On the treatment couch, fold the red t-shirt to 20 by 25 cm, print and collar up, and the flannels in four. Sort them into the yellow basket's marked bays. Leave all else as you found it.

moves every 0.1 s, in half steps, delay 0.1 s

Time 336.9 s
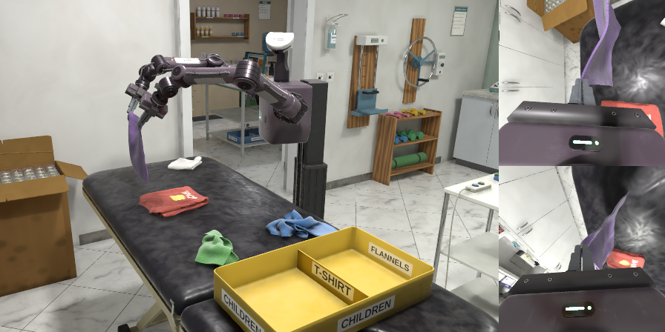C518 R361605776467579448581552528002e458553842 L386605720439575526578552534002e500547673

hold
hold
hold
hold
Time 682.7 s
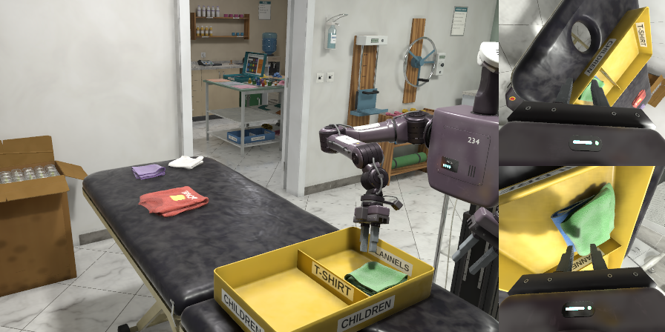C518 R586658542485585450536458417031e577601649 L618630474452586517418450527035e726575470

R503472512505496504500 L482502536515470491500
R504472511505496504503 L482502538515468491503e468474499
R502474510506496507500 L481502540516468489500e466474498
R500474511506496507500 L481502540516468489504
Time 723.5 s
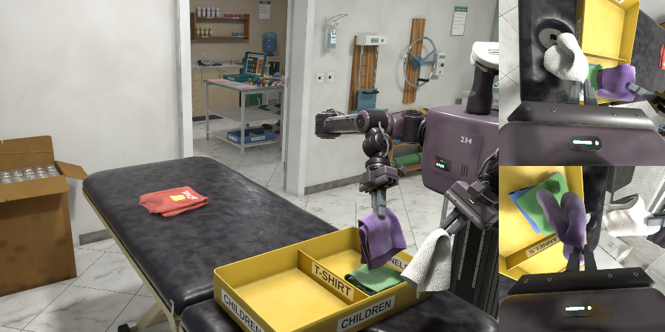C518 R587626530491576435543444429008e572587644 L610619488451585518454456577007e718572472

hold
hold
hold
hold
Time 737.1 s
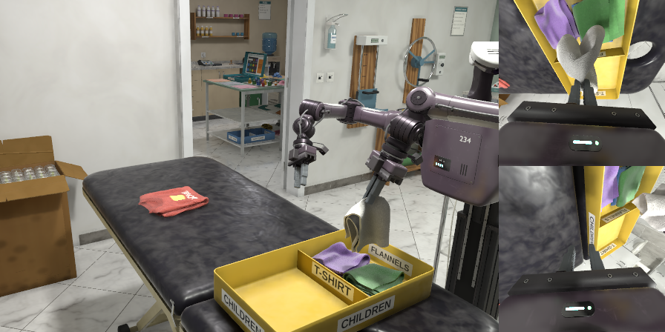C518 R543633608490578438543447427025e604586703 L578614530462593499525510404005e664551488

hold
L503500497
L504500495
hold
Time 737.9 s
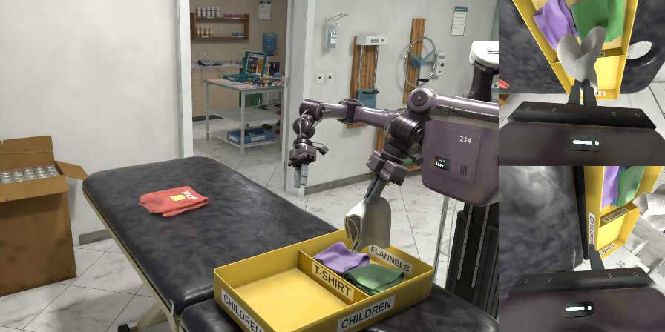C518 R543632608490578438543447427025e604586703 L578615529462593499525509404005e665551488

hold
hold
hold
hold
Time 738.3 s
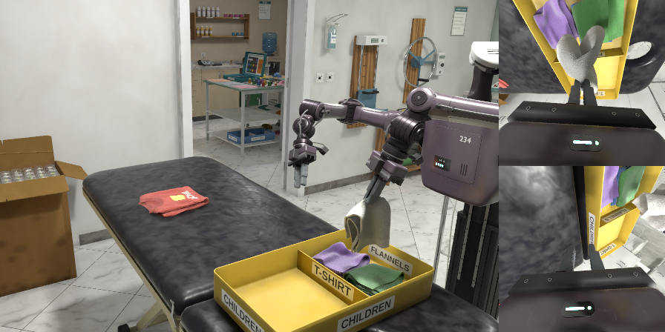C518 R543633608490578438543447427025e604586703 L578615529462593499526509404005e665551488

hold
hold
hold
hold
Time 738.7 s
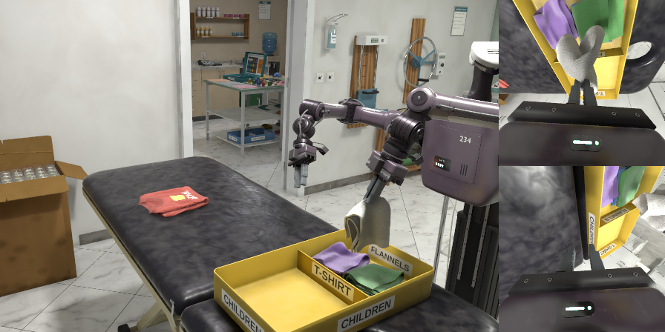C518 R543633608490578438543447427025e604586703 L578615529462593499526509404005e665551488

hold
hold
hold
hold
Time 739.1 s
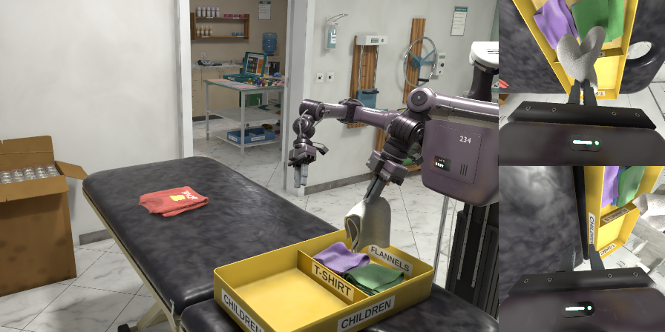C518 R543633608490578438543447427025e604586703 L578615529462593499526509404005e665551488

hold
hold
hold
hold
hold
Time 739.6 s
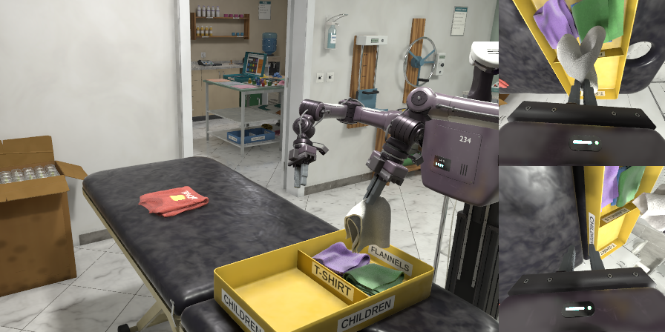C518 R543633608490578438543447427025e604586703 L578615529462593499526509404005e665551488

hold
L496498500499508502500
L487496501499516502500e495496507
L478494501499522502500
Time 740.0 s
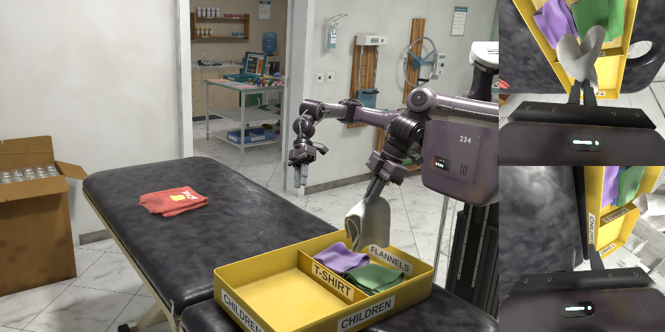C518 R543632608490578438543447427025e604586703 L577615530462592500523509403005e665551488

L469492502497528503500
L469494502497530501500
L469494502497530501500
L469494502497532503500
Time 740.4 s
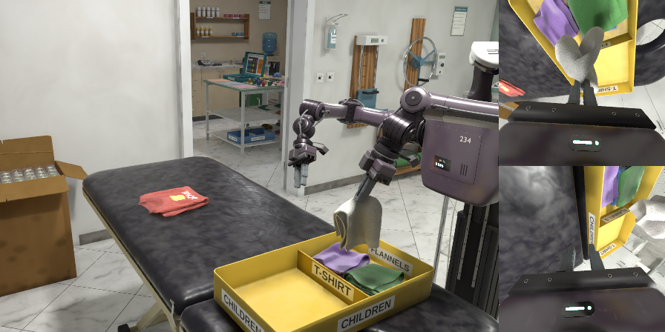C518 R543633608490578438543447427025e604586703 L570614530462592506504508400005e662551490

L469494502496532505500
L470494500497530503500
L471494503497530503500
L471496503497532503490
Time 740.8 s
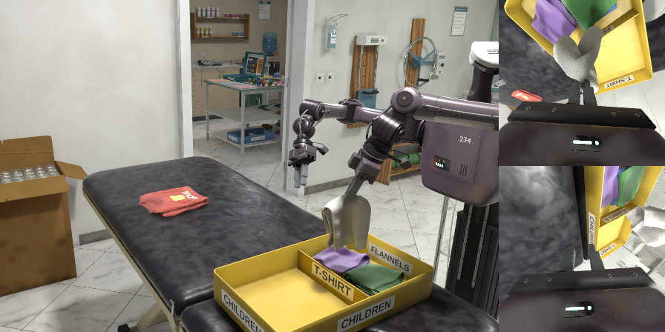C518 R543632608490578438543447427025e604586703 L563613530463592512480505402005e658551493

L469498502497532503500
L470498500497530503500
L471498501497530503500e469494537
L471498501495530502500
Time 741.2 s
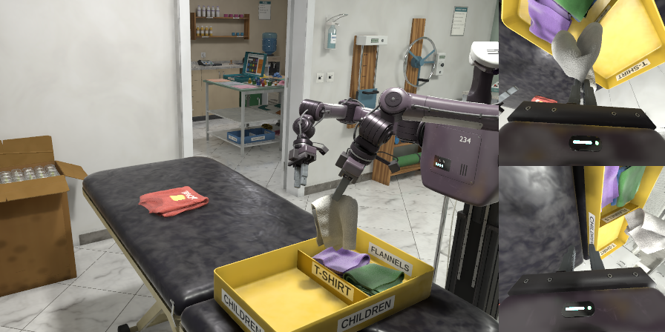C518 R543633608490578438543447427025e604586703 L555612531465592519457502410005e653551498

L471498501495530502500
L471500503497532501500
L471500501497532501500
L470500500497530503500
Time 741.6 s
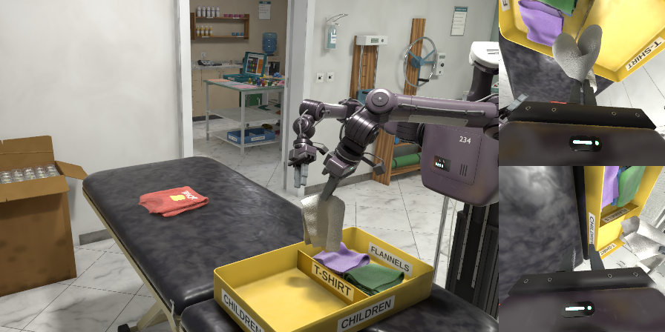C518 R543632608490578438543447427025e604586703 L548612531470592524437499422005e647550506

L471500501497530503500
L476500500497528503500
L478500501497524503500
L482500501497520501500
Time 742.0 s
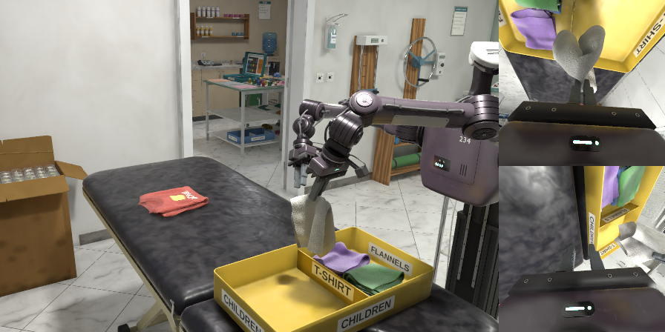C518 R543633608490578438543447427025e604586703 L541613531474592528421497439005e639553518

L489500500499516502500
L498500499499508502500
hold
hold
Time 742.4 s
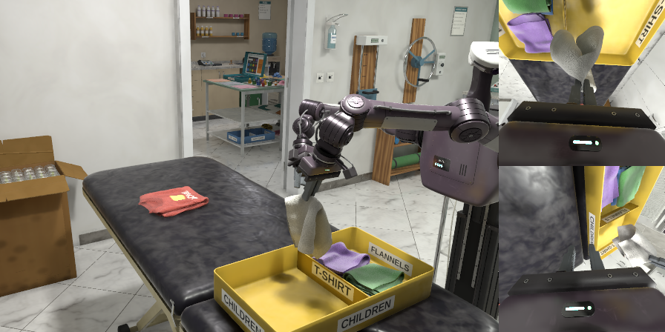C518 R543633608490578438543447427025e604586703 L537613532477593530415495448005e635556524

L506498501
L506498501500502500500
hold
hold
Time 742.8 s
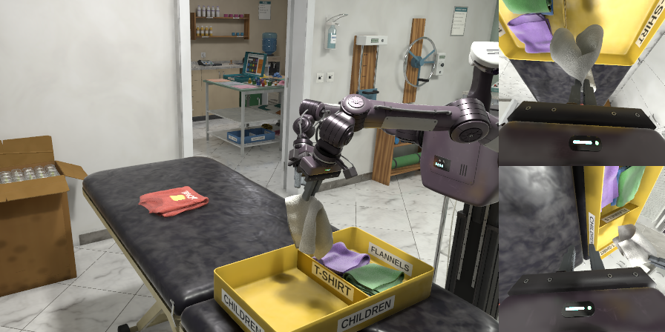C518 R543632608490578438543447427025e604586703 L537613532477593530414495448005e635556525

hold
hold
hold
hold
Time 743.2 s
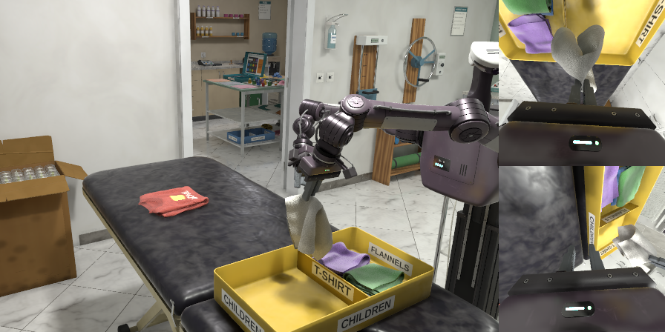C518 R543633608490578438543447427025e604586703 L537613532477593530414495449005e635556525

hold
hold
hold
hold
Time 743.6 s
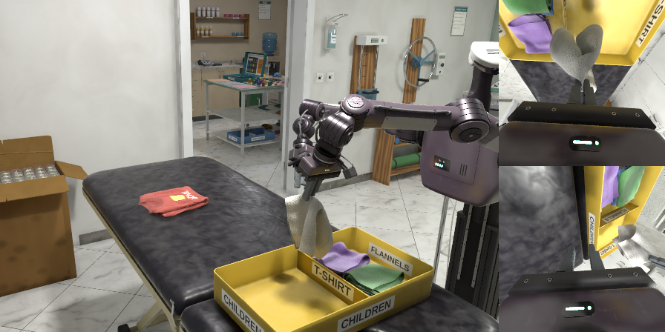C518 R543633608490578438543447427025e604586703 L537613532477593530414495449005e635556525

hold
hold
hold
hold
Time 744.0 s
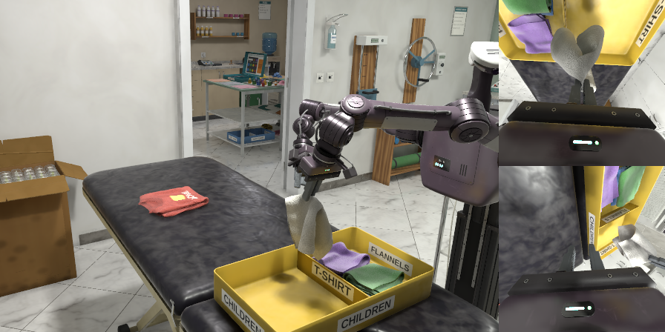C518 R543633608490578438543447427025e604586703 L537613532477593530414495449005e635556525

hold
hold
hold
hold
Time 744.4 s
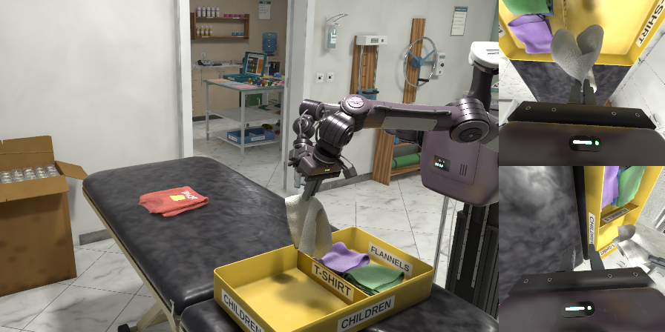C518 R543633608490578438543447427025e604586703 L537613532477593530414495449005e635556525

hold
hold
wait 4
B500498500
B500494502
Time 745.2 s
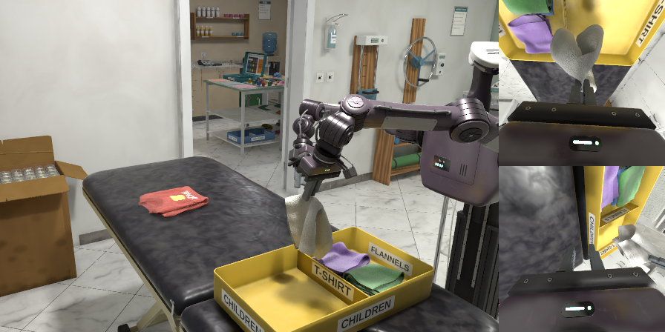C518 R543633608490578438543447427025e604586703 L537613532477593530414495449005e635556525

B500487504
L503500503 B500479506
B500472508
B499467509
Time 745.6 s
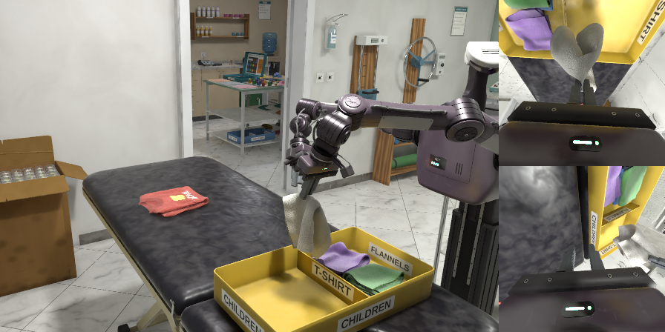C518 R540632611490578438545447428025e600586707 L535613535477593529415495447005e633557529

B499462511
B500457512
B500452514
B500449514
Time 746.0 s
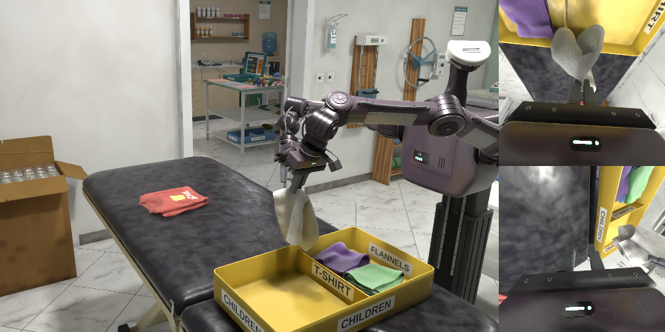C518 R531632622493578437547447429025e589586719 L529613546476593528417495445005e627557542

B500446515
B500444516
B500444516
B500444516
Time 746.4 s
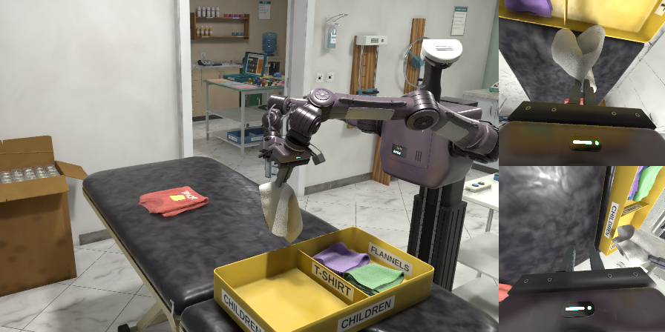C518 R518633636496577437550447432025e572586735 L519613560474593527420495441004e619557560

B500444516
B500445516
B500448515
B500451514
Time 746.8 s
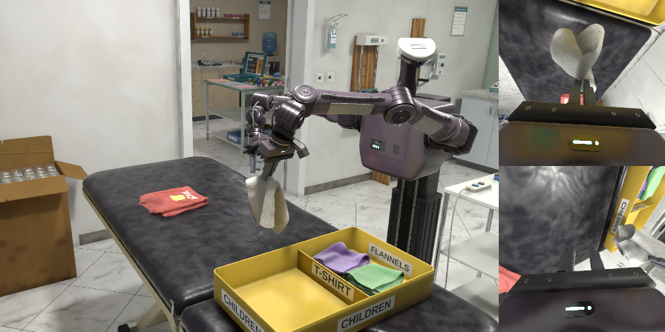C518 R505633649499578437554447434025e553586750 L510613573473593526423495437004e609557578

L507498499500498500500 B499456513
B499460511
B500465510
B500471508
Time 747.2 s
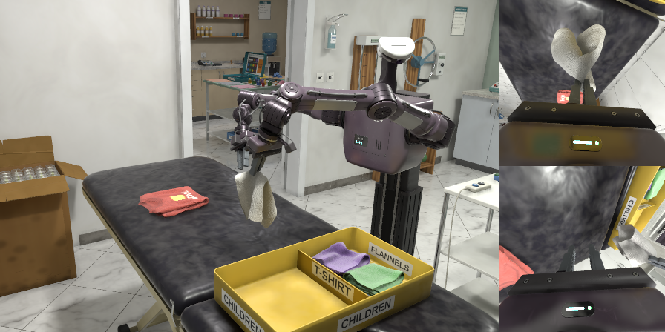C518 R494633658501578437556447436025e538586762 L502613583472593525425495434004e600556592

B500478506
B500484504
B500491503
hold
